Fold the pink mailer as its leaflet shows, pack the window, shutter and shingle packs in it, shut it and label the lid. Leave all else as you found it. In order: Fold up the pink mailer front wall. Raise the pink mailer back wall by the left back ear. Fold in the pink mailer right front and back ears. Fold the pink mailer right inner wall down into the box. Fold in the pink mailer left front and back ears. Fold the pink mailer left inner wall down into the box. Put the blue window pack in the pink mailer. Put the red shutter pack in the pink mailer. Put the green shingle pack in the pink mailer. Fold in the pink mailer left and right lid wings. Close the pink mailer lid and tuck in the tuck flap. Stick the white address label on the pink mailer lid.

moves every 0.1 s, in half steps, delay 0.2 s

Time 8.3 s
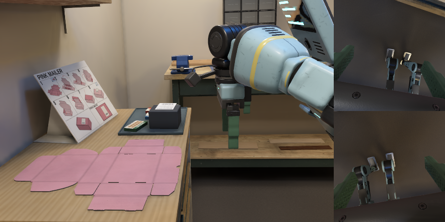C514 R559580551500600499504501600110e583543623 L531570451500600500504500600110e572539389

hold
R500496500e494508499 L500496500e494506501
R500484500e482518496 L502484500e486514501
R500470500e477518492 L502470500e482512504
R500460500500500502500e477510490 L500458500e483502508
R502450500e479500486 L500450500500500502500e483492512
R500448500e483490486 L500446500e489480511
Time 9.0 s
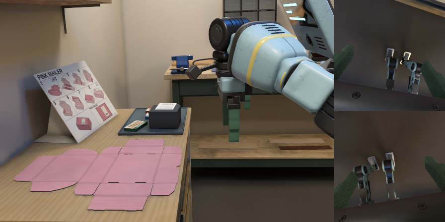C514 R559576551500600499504501600110e580545623 L531565450500600500505500600110e570541390

R500452500e489484487 L500452500e497468508
R500460502e493482491 L500460500e503464506
R500468502e495484492 L500468500e502468504
R500466500e495480492 L500466500e502466504
R500462500e497472494 L500462500e504460504
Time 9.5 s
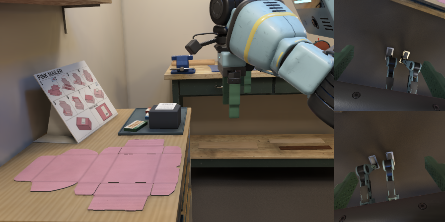C514 R559563551499600499504501600110e576543619 L531553451500600501505499600110e568534392

R500462500e502464496 L500462500e504460504
R500462500e504462498 L500464500e504462504
R500466500e504464498 L500464500e502464504
R500464500e504462498 L500462500e502462504
R498462500e506460499 L498462500e504458504
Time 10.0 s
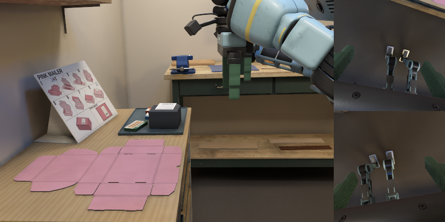C514 R559553551499600499504501600110e576535618 L531543451500600500505500600110e569525393

R498470500e506466499 L498472500500500498500e504464502
R498486500e504478502 L498486500e502476500
R500496500500500498500 L498498500
R500502500
hold
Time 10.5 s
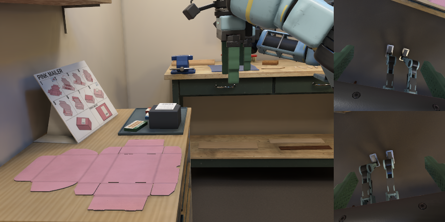C514 R559546552500600499504501600110e577526618 L531536451500600501505499600110e570515393

hold
hold
B502499500
B509495502
R498500500 B520490504
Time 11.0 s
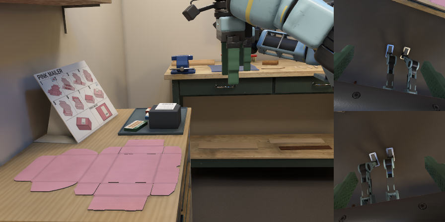C514 R559546552500600499504501600110e577526618 L531536451500600500505500600110e570515393

B532484507
B542480508
B550476510
B555473511
B558472512
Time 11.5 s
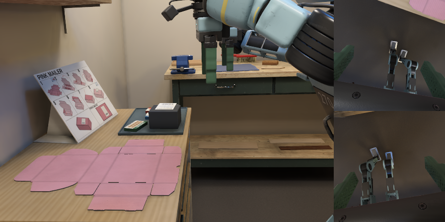C514 R543546557500600499502501600110e563526623 L517536456500600500503500600110e560515398

B558472512
B556473511
B551475510
B544479509
B535483507
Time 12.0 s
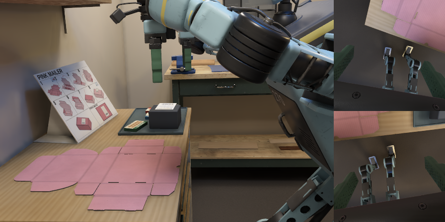C514 R510546568500600499497501600110e528526635 L488536466500600500498500600110e534515410

B525487505
B514493503
L506498498
hold
hold
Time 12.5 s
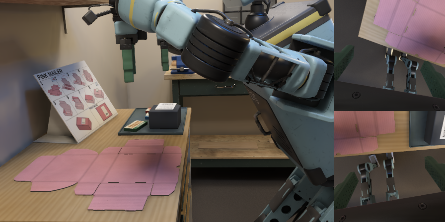C514 R494546573501600499495501600110e508526641 L475536471501600500496500600110e519515416

hold
hold
hold
hold
hold
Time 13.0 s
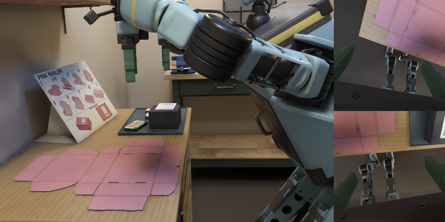C514 R495546573500600499495501600110e508526641 L475536470500600500496500600110e520515416

hold
hold
E495507
E481529
E463558
E450578
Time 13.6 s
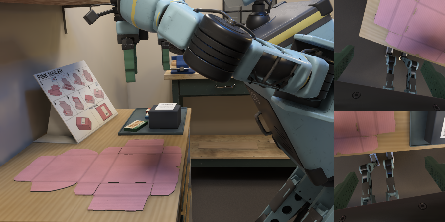C514 R495546573500600499495501600110e508526641 L476536470500600500496500600110e520515416

E450578
E464555
hold
hold
hold
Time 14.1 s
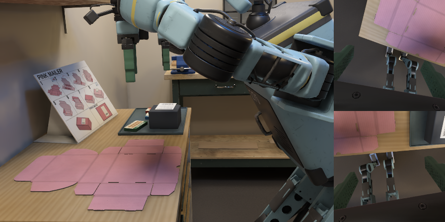C514 R495546573500600499495501600110e508526641 L476536470500600500496500600110e520515416

hold
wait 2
R485538490500524500487e506494509 L491546506500502500487e506502492
R472578480500550500473e511486511 L483592513500502500473e509506487
R465596478500560500500e508486508 L479612514500502500500e501522489
R463594479500560500483e498502499 L479608514500504500480e491536496
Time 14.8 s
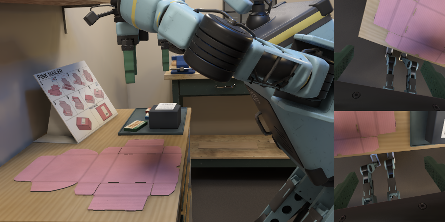C514 R493552571500600500507500600095e509525642 L475542471500600500497500600097e520516415

R463592479500560500500e487524489 L481610513500504500500e485548500
R465594478500560500486e483538482 L481610513500502500486e488548501
R465594478499560502500e483540482 L481608515501502502500e485546506
R465592476499560502486e482538480 L479606516501504502487e484548510
R465594478500560500500 L481610515500504500500e481548515
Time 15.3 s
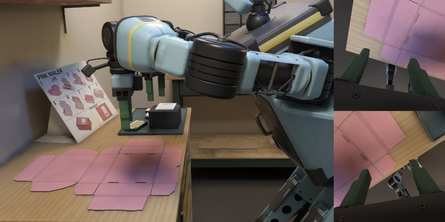C514 R484577566501600500559500581056e506531639 L469572475500600500499500600056e517527415

R465592478500558500487 L479608514500504500486
R465592478501558502500 L479608514
R468586480501556502500 L481600513501502502500
R480554487500536500500 L489562507
R493518496 L497520503
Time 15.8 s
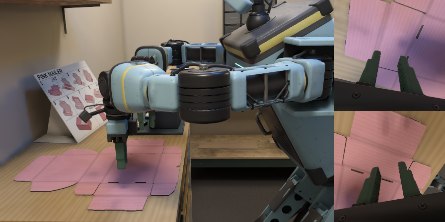C514 R475600560500600500590500543030e502540633 L464599478501600500502500600030e513538419

hold
hold
L500500500
hold
R500512500 L500512500
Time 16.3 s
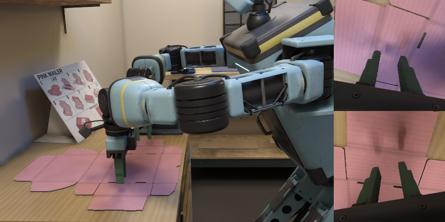C514 R473607559501600500596499528030e501544631 L463606479500600500503500600030e512542420

R500532500 L500534500
R498538501 L500540500
R498524501 L499524498
R500510500 L500508500500500500500
R502506499 L500504500
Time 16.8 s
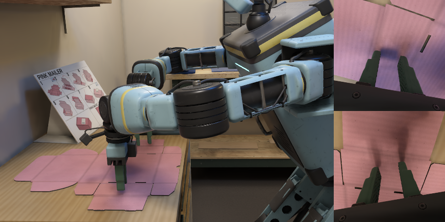C514 R473613559501600500596499528030e501547630 L463613479500600500503500600030e512545421

R500506500
L500502500
hold
hold
hold
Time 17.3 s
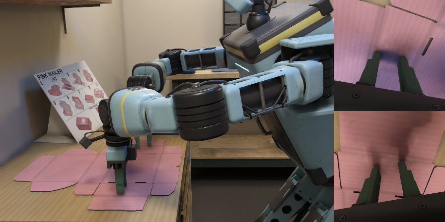C514 R473614559501600500596499528030e501548630 L463613479500600500503500600030e512546421

hold
R500504500 L500504500
R500506500 L500506500
R500506500 L500508500
R500504500
hold
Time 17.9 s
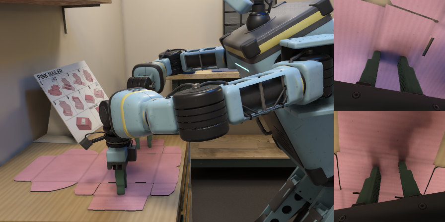C514 R473615559500600500596500528030e501548630 L463614479500600500503500600030e512546421

hold
R485504500500494500500 L499506498500494500500
R461504500500486500500 L501506498500486500500
R440506499500478500500 L503506495500478500500
R431506498500476500500 L503508497500474500500
R446506498500480500500 L503508497499480498500
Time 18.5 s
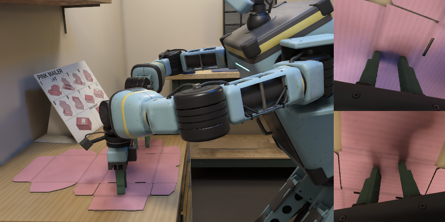C514 R468615559500600500594500535030e500548628 L463614479500600500496500600030e513546420

R473506499 L502508499499490498500
R492506500 L502508499
hold
hold
R511476480500506500508 L492488508500510500515
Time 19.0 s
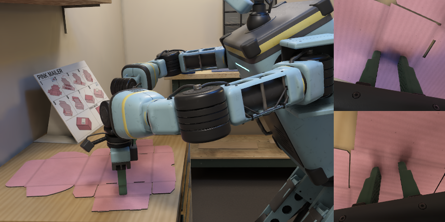C514 R459615558500600500589500545030e498548624 L464614479500600500484500599030e513546420

R526452458501512502524 L483470521500522500537
R542456431501518502500 L475468529500530500500
R554480415501524502518 L473486532500534500538
R558492406499528502500 L472496534500534500500
R558494406499528504517 L470498535500536500530
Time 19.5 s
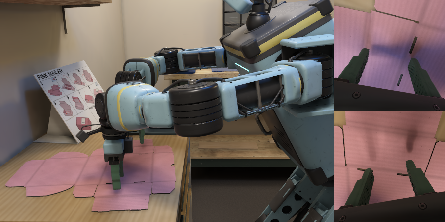C514 R467607545499600500594501533068e496545617 L459609484500600500505500600080e509544425

R558494406501528502500 L470496535500536500500
R560494406501526502517 L473496532500532500500
R558494406499526502500 L483498521498520501500
R554496413499526504500e497498418
R535498445499516502500e499494449
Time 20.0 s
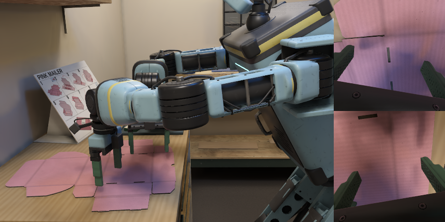C514 R483606520496600500600504509100e492546597 L452609492500600500533500595110e504545436

hold
R500500500
hold
R500504500 L500502500
R502524499500502500500 L506516500502500499500
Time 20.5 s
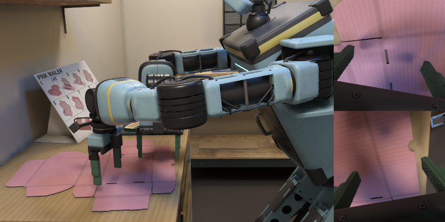C514 R488605513495600500600505502100e492545590 L452609493500600499533501594110e504545436

R502542501 L511530503
R502536501 L509528504
R500516500 L505514503
R500506500 L500506500
R500506500 L500506500
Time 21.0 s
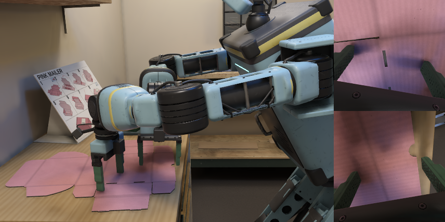C514 R488612513495600500600505501100e493549590 L454614493500600500533500594110e504547435

R500508500 L500508500
R500506500 L500508500
hold
hold
hold
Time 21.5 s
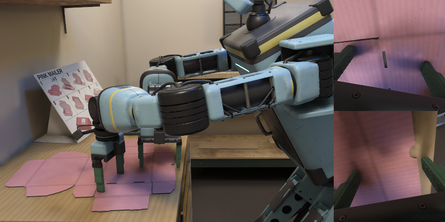C514 R488613513495600500600505501100e493550590 L454614493500600500533500594109e504548435

R498504501
R498506501
R498506501
R500506500 L500506500
R500504500
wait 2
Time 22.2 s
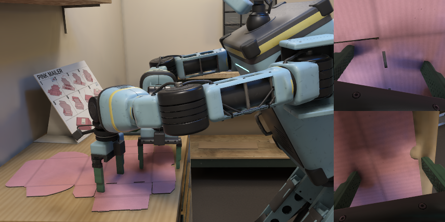C514 R488614513495600500600505501100e493550590 L454614493500600500533500594109e504548435

R498502501
R498504501
R498506501 L500508500
R498508501
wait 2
R494506500 L500520500
R487506499 L500530500
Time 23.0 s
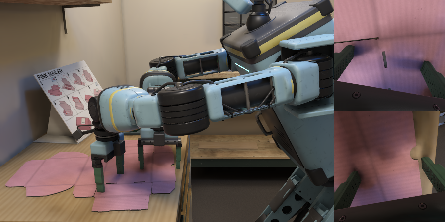C514 R488615513496600499600504501100e493551590 L454614493500600500533500594109e504548435

R483504498501500502500 L500532500500500500500
R477504500 L500534500
R477504500
R477502500
R477502500
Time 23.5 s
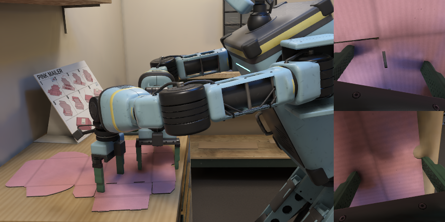C514 R487615513497600500600503502102e493551590 L454614493499600501533500594109e504548435

hold
hold
R480498501
R480494501
R479490499
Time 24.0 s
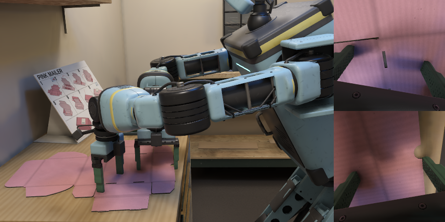C514 R486615513497600500600503503102e493551590 L453614493499600501532500595110e504548435

R479484499
R479480497500504506500
R477478498499504511500
R475472498497504519500
R472466497497504528500
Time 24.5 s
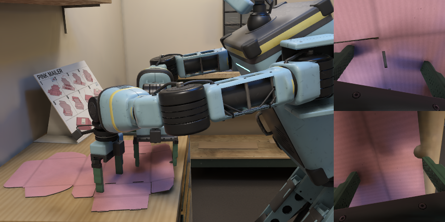C514 R485611513495600501600505503103e493548590 L453614493499600501532500595110e504548435

R472460497497504536500
R470460497499504542500
R468460498497504544500
R468466498498504540500
R472480497497504528500
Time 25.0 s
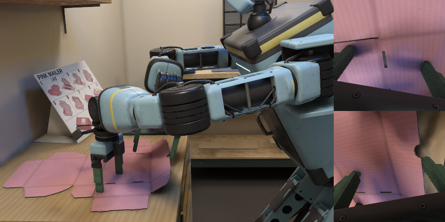C514 R483602513471596500596529503103e492542590 L453614493499600501532500595110e504548435

R477496498498504515500
hold
hold
R514506513491500504482
R543510528484496502471
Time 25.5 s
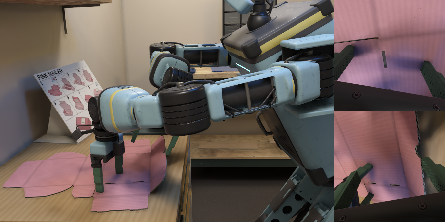C514 R482598513459591499591541503102e492537589 L453614493499600501532500595110e504548435

R552526540476492502500
R542540543469488502479
R526550543467484500500
R511546541469486500500e527544609
R495528526479492499500e521524573
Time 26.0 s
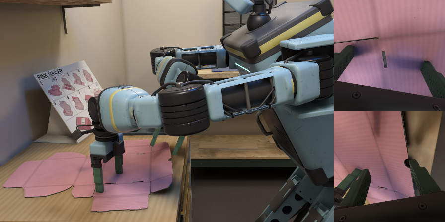C514 R492604521459589478591542501064e493543604 L453614493499600501532500595110e504548435

R479508508
R472492497
R472480495
R474472496499500498500
R468468498499500496500
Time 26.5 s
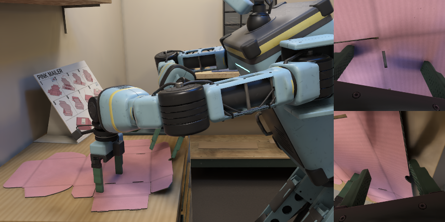C514 R489607526461585465591542501064e497548620 L453614493499600501532500595110e504548435

R461472500500500492500
R453478502503500487500
R447486504501502479500e501476504
R445494504501502473495
R447504502500500469500
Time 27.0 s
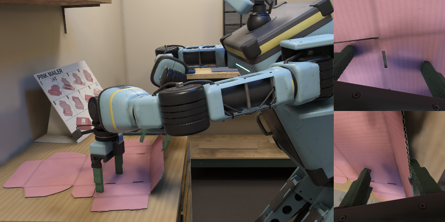C514 R482600525469588465594534502065e497543621 L453614493499600501532500595110e504548435

R451516501500500469493
R454528500500502475500
R459538501499502482497
R471538499
R484536500501500498500 L504528499
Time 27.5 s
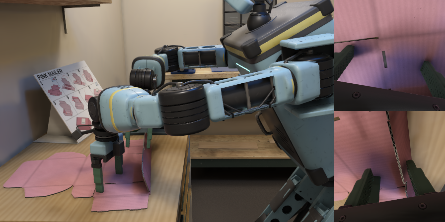C514 R470603526492593465600509501052e496543619 L453614493499600501532500595110e504548435

R490534501 L494502493499496498500
R490530501 L477476485501488498494
R492528500 L452470475504476499500
R494528502502500501497 L434482470506466498494
L427496466506462498500
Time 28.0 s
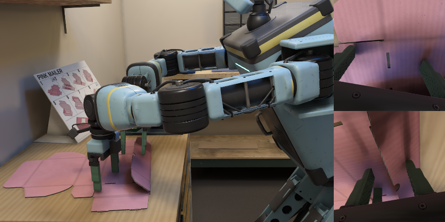C514 R467608526495593465600506501053e496547618 L450611491500600501526499597104e504547436

R494526502 L429498467506464498500
L455500479502478499500
L483502492
hold
hold
